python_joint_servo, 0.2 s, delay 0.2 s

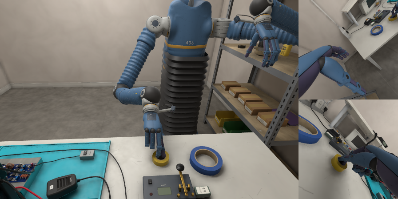R joints 35 29 -20 100 9 -60 30, 887 -321 18, 44 -3 -90, 90 -6 44, 0, tips 47 56 139, 24 53 142, 6 31 67, -8 28 62. L joints 93 49 -67 128 65 -98 72, 613 159 294, 0 0 -100, -100 0 0, 116, tips 15 27 139, 23 -111 142, 6 -111 142, -10 -112 137. Torso joints 287. Camera 1331 -383 502, -87 7 -49, 7 100 2
right.servo_j([0.614, 0.503, -0.346, 1.739, 0.163, -1.046, 0.516])
right.gripper.move(0.000)
right.move_thumb(0.047, 0.056, 0.139)
right.move_index(0.024, 0.053, 0.142)
right.move_middle(0.006, 0.031, 0.067)
right.move_ring(-0.008, 0.028, 0.062)
left.servo_j([1.617, 0.852, -1.172, 2.231, 1.129, -1.715, 1.255])
left.gripper.move(0.116)
left.move_thumb(0.015, 0.027, 0.139)
left.move_index(0.023, -0.111, 0.142)
left.move_middle(0.006, -0.111, 0.142)
left.move_ring(-0.010, -0.112, 0.137)
torso.move(0.287)

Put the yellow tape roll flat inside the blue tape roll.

right.servo_j([0.618, 0.503, -0.345, 1.743, 0.166, -1.053, 0.515])
right.move_thumb(0.054, 0.052, 0.138)
right.move_index(0.023, 0.054, 0.143)
right.move_middle(0.006, 0.030, 0.068)
right.move_ring(-0.008, 0.028, 0.061)
